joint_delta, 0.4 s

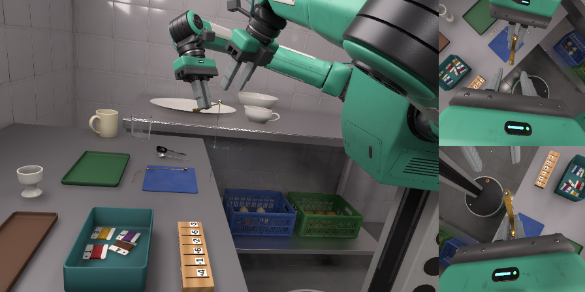R joints 102 18 -93 79 130 -86 104, 577 26 237, -36 34 -87, 69 72 0, 10. L joints 109 42 -82 120 97 -80 37, 512 84 305, 32 -30 -90, -69 -72 0, 40. Torso joints 617. Camera 529 775 376, -1 -95 -31, -99 -4 13

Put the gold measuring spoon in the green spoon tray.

R509494492467479510529498 L529595542624560477538517
